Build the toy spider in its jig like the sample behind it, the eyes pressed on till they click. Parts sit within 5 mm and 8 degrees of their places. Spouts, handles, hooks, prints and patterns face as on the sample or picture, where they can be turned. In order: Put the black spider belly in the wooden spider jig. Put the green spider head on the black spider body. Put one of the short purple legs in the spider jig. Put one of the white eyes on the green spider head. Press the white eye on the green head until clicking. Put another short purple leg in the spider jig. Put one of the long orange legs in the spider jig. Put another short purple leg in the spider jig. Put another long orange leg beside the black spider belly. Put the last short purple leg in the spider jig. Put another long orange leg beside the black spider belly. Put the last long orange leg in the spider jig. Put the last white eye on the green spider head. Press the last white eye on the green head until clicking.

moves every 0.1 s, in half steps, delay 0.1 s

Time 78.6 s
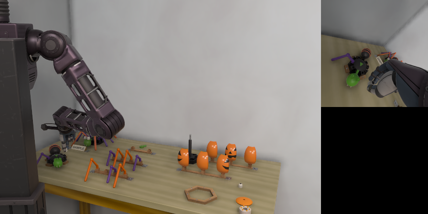C514 R396631580498600502479498598008t513528604i520548606m505549605r492535548l482535544e456583516

R483530504500478500500
R493524502500484500500
R497514500
hold
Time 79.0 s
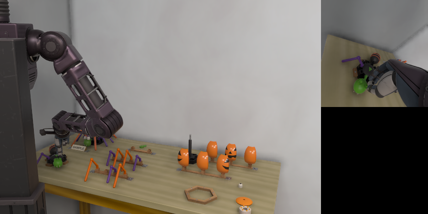C514 R391636581498600502463498593008t513527604i520547605m505549605r492535548l482535544e455583520

hold
hold
R497504500501500499500
R497508500
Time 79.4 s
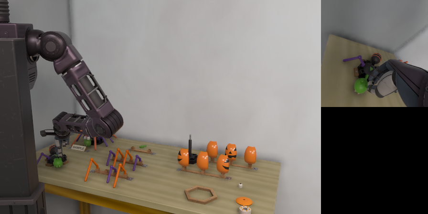C514 R391637581497600502463497593008t512527604i520547605m505549605r492535548l482535544e455583520

R496508499500500497500
R496506499
R497504500
R500506500
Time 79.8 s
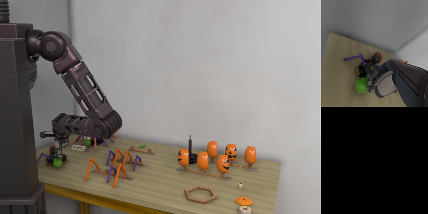C514 R390638581499600502463498593008t512527604i520547605m505549605r492535548l482535544e454584520

R500506500
R497508500
R497504500
hold
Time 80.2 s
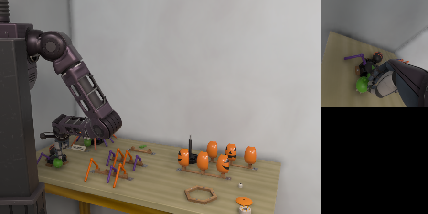C514 R390640581498600502463498593008t512527604i520547605m505549605r492535548l482535544e454584520

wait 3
Rt501506499i499497499m500498499
Rt500502500i500499500m500499500
Rt500499500i500501500m500501500
Rt500497500i500503500m500503500
Rt500495500i500505500m500505500
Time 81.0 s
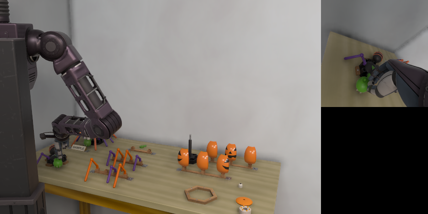C514 R390640581499600502463498593011t512526605i520548605m505550605r492535548l482535544e454584520

Rt500491500i501512500m500510500r500498502l500499503
Rt500495500i500510500m500507500r500498503
Ri499506500r500499505
Rr500500504l501498503
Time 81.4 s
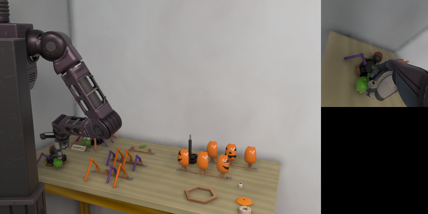C514 R390640581499600502463498593027t512519605i521559605m505559605r492534551l482534546e454584520

Rr500500503
R500500500501500501500l501499502
R503492497506500505500r500500502e514492493
R508484491512500508500e524488481
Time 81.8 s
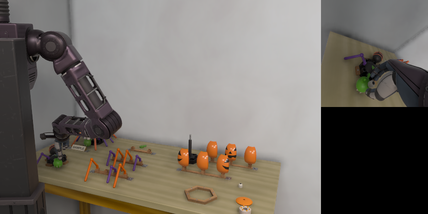C514 R391640581498600503463497593027t512519605i520559605m505559605r492534554l483532549e454584520

R513484485518500513500l500501501
R517492481522500520500
R520500478525500523500
R517506478524500521500
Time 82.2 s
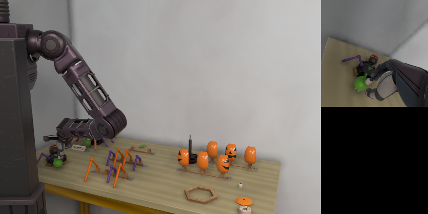C514 R393637578487598516464480591027t512519605i520559605m505559605r492534556l482533550e459581513

R510506485515500513500
hold
hold
hold
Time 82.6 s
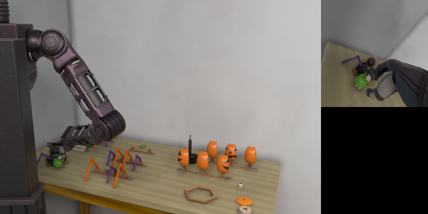C514 R395638576479594525466469589027t512519605i520559605m505559605r492534556l482533550e459580502

hold
hold
R497502500
R499504501
R499510501
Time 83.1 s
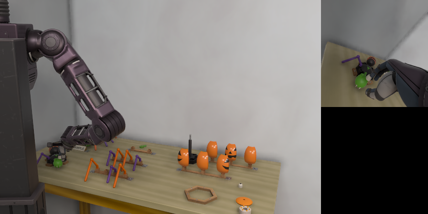C514 R395638576479595525466469589027t512519605i520559605m505559605r492534556l482533550e459580502

R499514501
R500518500
R500524500
R497522500i501500500
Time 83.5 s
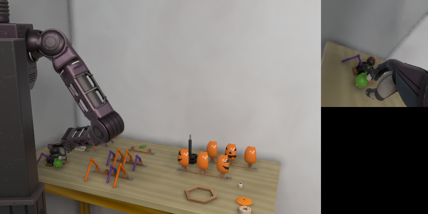C514 R396639576478594526466468588028t512519605i519559605m505559605r492534556l482533550e458580502

hold
Ri501499501
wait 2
R496510499i501499501
R494502500i501499501
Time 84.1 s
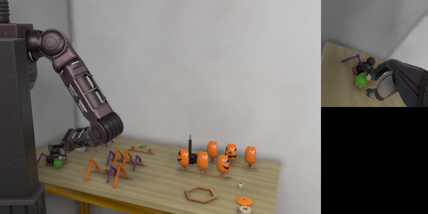C514 R396639576477594527467467588028t512519605i520560605m505559605r492534556l482533550e457580501

R494494500i501498501
R496486502498498496500
R500474500499492492500
R507466498502486486500i499500500
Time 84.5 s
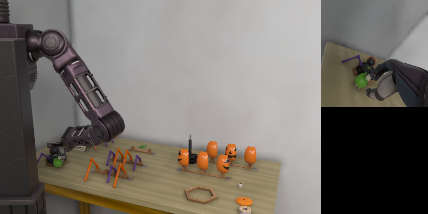C514 R395638576479594525466469589027t512519605i521559606m505559605r492534556l482533550e459580502

R522458490502482480500i499501499
R539450483500478476500
R561454476497476473500
R576462471494476473500
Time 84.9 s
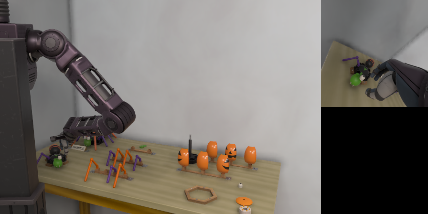C514 R400629574489596524451473583027t512519605i520559605m505559605r492534556l482533550e469572508

R586472466488474474500
R589482466487474475500
R587492468484476478500
R589500466482476478500
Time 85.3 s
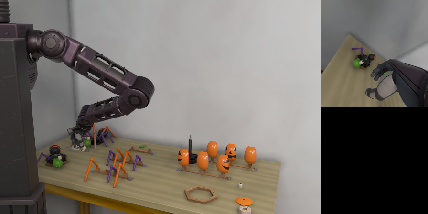C514 R418623567503598517433489574028t512519605i520559605m505559605r492534556l482533550e485552514

R590504467478476480500
R587510468476476484500
R579518471475478489500
R569524473475478492500
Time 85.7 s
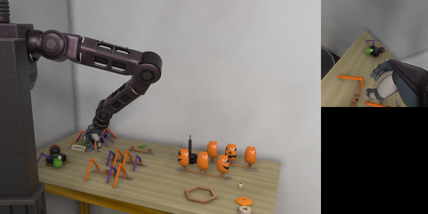C514 R437624560514599504421509561028t512519605i520559605m505559605r492534556l482533550e491532520

R553526480476480494500
R536530486476480497500
R521530492477480501500
R511528494482484505500
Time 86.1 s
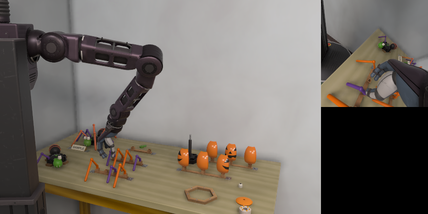C514 R450629555519598490414522547028t512519605i520559605m505559605r492534556l482533550e492529522

R501520496489490506500
R497510497
hold
hold
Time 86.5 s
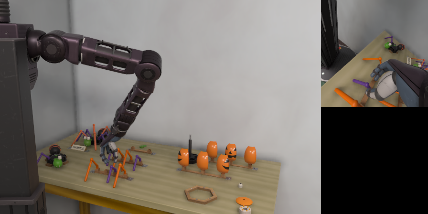C514 R451634554517597483410522538028t512519605i520559605m505559605r492534556l482533550e491534524

hold
hold
R499506499
R500512497
R501518496
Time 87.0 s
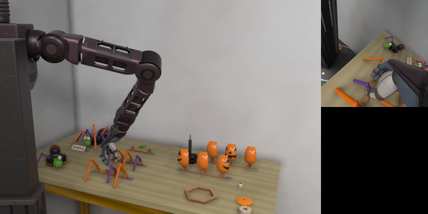C514 R451634554517597483410522538028t512519605i520559605m505559605r492534556l482533550e491534524

R501520496500498500500
R500518494
R500516497
hold
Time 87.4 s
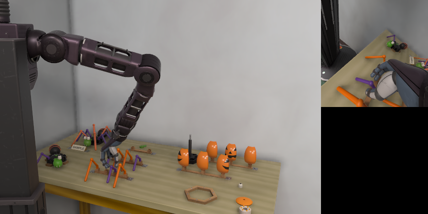C514 R452638553517597483410522537028t512519605i520559605m505559605r492534556l482533550e490537524

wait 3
R497500500
Rt501505500i500496500m500495500
hold
Rt500505500i500496500m500495500
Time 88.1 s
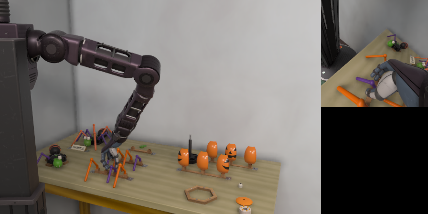C514 R452639553517597483410522537026t512520605i520559605m505558605r492534556l482533550e490538524

Rt500505500i500496500m500495500
Rt500504500i500496500m500495500
Rt500504500i500496500m500495500
Rt500505500i500496500m500495500
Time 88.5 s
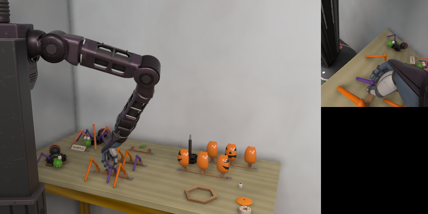C514 R452639553517597483410522537014t513526605i520553605m505551605r492534556l482533550e490538524

Rt500505500i500496500m500497500
Rt500500499i500495500m500500499
Rt500499499i500495500
Rt500503499i500499500m500498499
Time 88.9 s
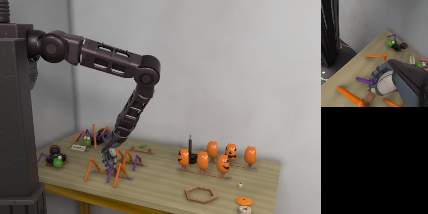C514 R452639553517597483410522537009t513528605i520549605m505550606r492534556l482533550e490538524

Rt501510498i499499499m500495499r500500499
Rt501515496i499498498m500494498r500500497l500500498
Ri499496498m500494497
R499496499i499495498m500493497
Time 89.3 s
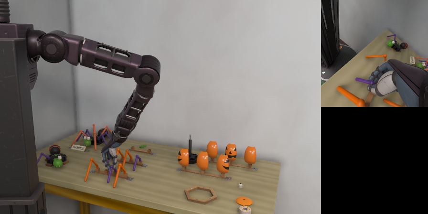C514 R452639553517597483410522537007t513529605i520548605m505549606r492534555l482533549e490538524

R499492499t501511497r500500498l501500498
R497486500r500500498
R497484500r500500498l501500498
R497480500
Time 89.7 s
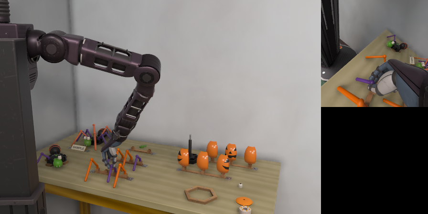C514 R452638552517597483410522537006t513530605i520548605m506549606r492534552l483533547e490536524

R499476499r500500498l500500498
R497472497
R496470499
R496476499m499493497r500501498l500501499
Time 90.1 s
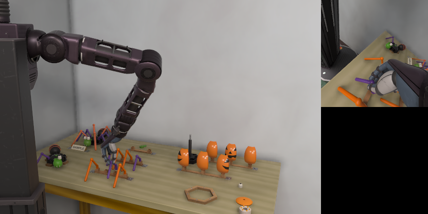C514 R452633552517597483410522537006t513530605i520548605m506549606r492533550l483533545e491532523

hold
hold
hold
R486478507500508500500r499501499l500501499
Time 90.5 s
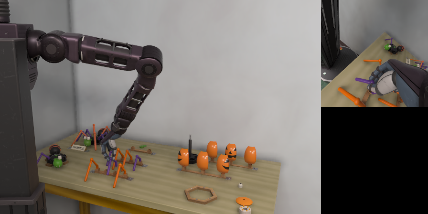C514 R452630552517597483410522537006t513530605i520548605m505549606r492534548l482534544e492530523

R471454515500516500500
R451438526500522500500
R431438533500524503500
R416448541500526503500
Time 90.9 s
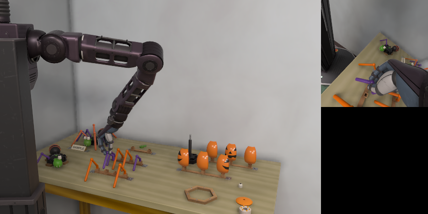C514 R447622555515597482414522545006t513530605i520548605m505549605r491535547l482535543e492526523

R408460544500528503500
R404470548500528503500
R402478547502526504500
R402486547502526504500e466586539
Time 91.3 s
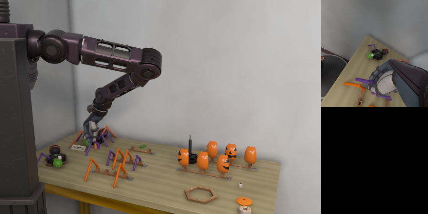C514 R429613564510597480423520561006t513530605i520548605m505549605r491535547l482535543e490534526

R401492549502526504500
R400496550501526501500
R401500549501526501500
R402506547501526501500
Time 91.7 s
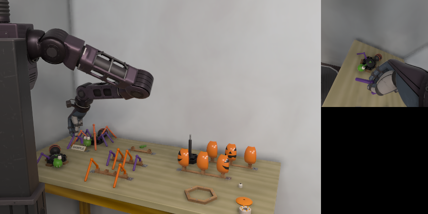C514 R409611574504598479435518574006t513530605i520548605m505549605r491535547l482535543e481554535

R402510547503526503500i500496499m499492496r500501500
R402516547503526503500
R405522544503524503500e410548551
R406534543501524501500e412538545
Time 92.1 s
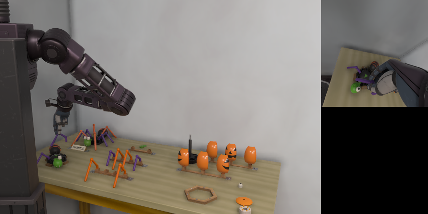C514 R388613584499598480450517585006t514530605i520549605m505548605r491536547l482535543e462571545

R413544541501526501500t499510496e410538530
R428554533503526503500
R448558523504524501500
R467554513504524501500
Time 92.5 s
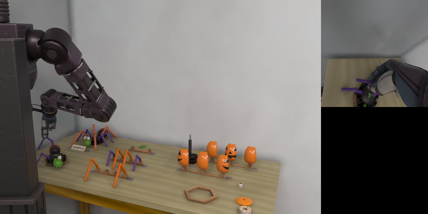C514 R371622592494598482466515593005t514531604i521548605m504548605r491536547l482535543e444579551

R482546505503524503500t498509497
R492536501503520503500
R496528499503514500500
R499514499
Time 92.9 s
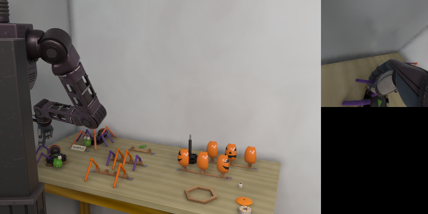C514 R366632595490598485482513597005t513531604i520548605m504548605r491536547l482535543e436584548

R499506499
hold
hold
R499498499506494505500
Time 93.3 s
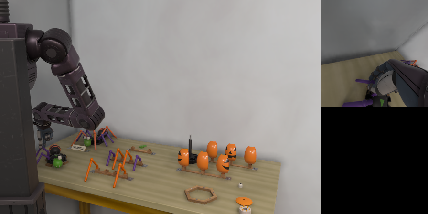C514 R366634595490598486484512598005t513530604i520548605m504548605r491536547l482535543e435585547

R500498497512488511500
R500500497512490511500
R500504497507494507500
R500506500504496504500
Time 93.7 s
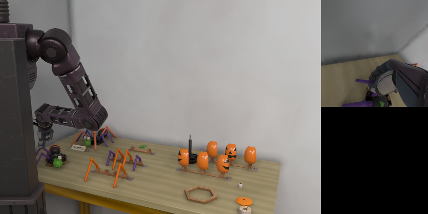C514 R366634595485598491478506597005t513530604i520548605m504548605r491536547l482535543e438585545

R500508500i498495498
R497508500
R496506499499500501500
R499504499499500504500
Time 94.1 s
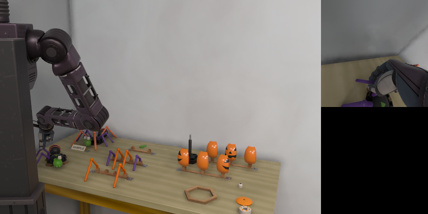C514 R366635595484598493477503597005t513530604i520548605m504548605r491536547l482535543e439585544

R500506500499502507500
R500508500499502507500
R500508500500500506500
R503508500
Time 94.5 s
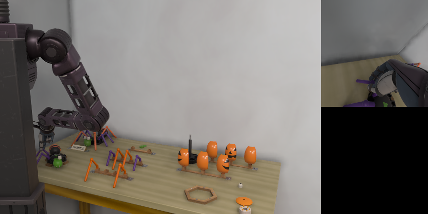C514 R366636595479598492477503597005t513530604i519548605m504548605r491536547l482535543e440585543

R503508500
hold
hold
hold
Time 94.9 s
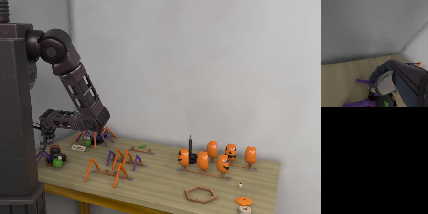C514 R366638595478597492477503597005t513530604i519548605m504548605r491536547l482535543e440585542

R499504499500500497500t499512496i499494498m500491495
R499506499
R500508500501500496500
R500508500501500496500
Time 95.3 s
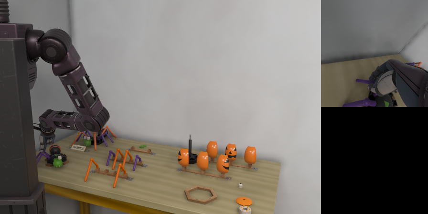C514 R366638595479598492477503597005t513530604i519548605m504548605r491536547l482535543e440585542

hold
hold
R501504499499500499500
hold
hold
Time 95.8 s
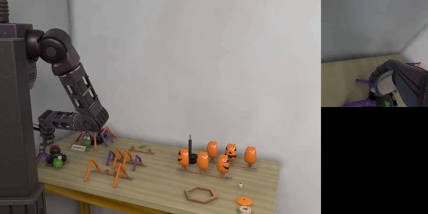C514 R366639594481598492477503597005t513530604i519548605m504548605r491536547l482535543e439585542

R500502500t498509497i499495498m500493496
R500500500t499503499i500498499m500498499
R500500500t500499500i500501500m500501500
Rt500497500i500503500m500503500
Rt500495500i500505500m500505500
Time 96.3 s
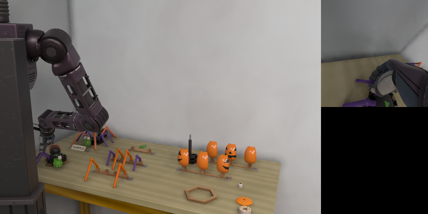C514 R366639594481598492477503597008t513529604i520549605m504549605r491536547l482535543e439585543

R497500500t499490500i500511500m500510500r500500501l500500502
Rt500492500m501508500r500498505l500499503
R499496499t500495500i500506500r500499504l501498505
R504484498503494503500i500501500l500499503
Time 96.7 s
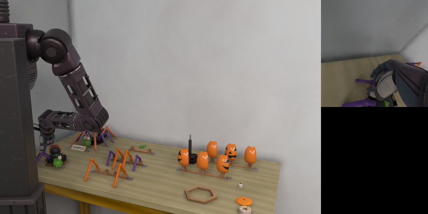C514 R366639595481598492477504597026t513520604i520559605m505558605r492535550l482534545e439585543

R512468495507488504500r500499503l500500502
R533454487510482506500l500500501
R555448474512478508500r500499503l500500501e590460489
R578456460512478508500l500500501e608446475
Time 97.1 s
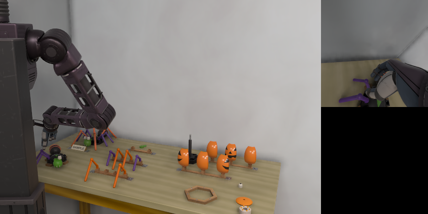C514 R371632593479598495468497595027t513519604i520559605m505559605r492533554l482533548e446583542

R592466450510478506500l500500501
R599476446510478506500
R601482446512478505500
R601490446514478505500l501500501
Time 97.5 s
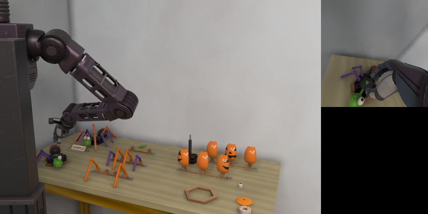C514 R391625583474597500454488588027t513519604i520559605m505559605r492533555l482533549e468570535

R601494446514478505500
R601496446512478505500
R600496447512480505500
R597498447513480503500l500499500
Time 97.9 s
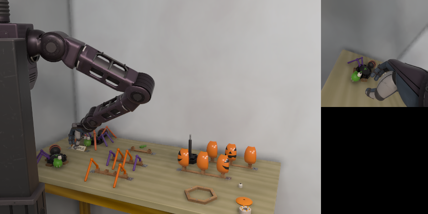C514 R412623572471595505441478578027t513519604i520559605m505559605r492533555l482533550e484553523

R592500448511480502500
R592500450511480502500
R597500450513480501500
R603502447514480502500
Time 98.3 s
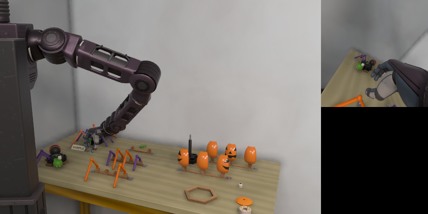C514 R432623561467594509431470566027t513519604i520559605m505559605r492533555l482532550e489541510

R603502447514480502500e505468473
R602504448516480500500e503478481
R597504450516480500500
R584510457516482500500
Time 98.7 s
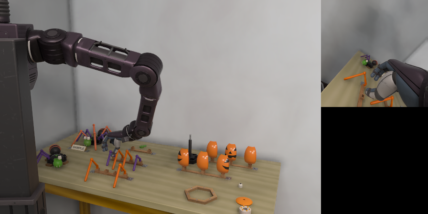C514 R453623551465592514423463551027t513519604i520559605m505559605r492533555l482532550e490534504

R566516465514482499500
R537526479511484499500
R512530492508486499500
R497524500506492500500
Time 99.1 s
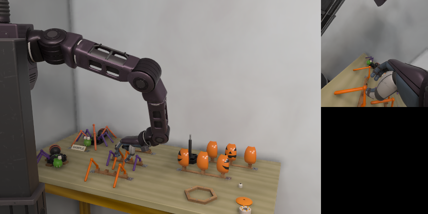C514 R465627544462591518417458537027t513519604i520559605m505559605r492533555l482532550e489538502

hold
R496502502
hold
hold
R497502503
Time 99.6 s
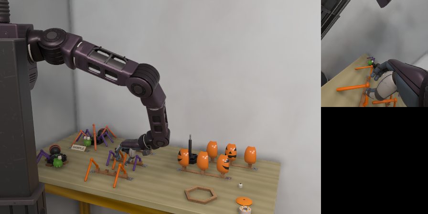C514 R464629545462590519416457534027t513519604i520559605m505559605r492533555l482532550e488542502

R493508505
R489514506
R489518506
R492518506
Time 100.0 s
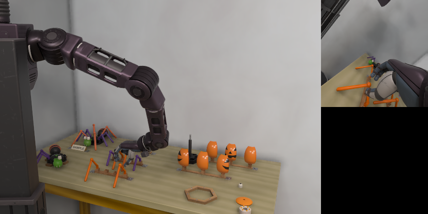C514 R463631545462590519416457535027t513519604i520559605m505559605r492533555l482532550e487544502

R490516505
R493510505
R496504502
hold
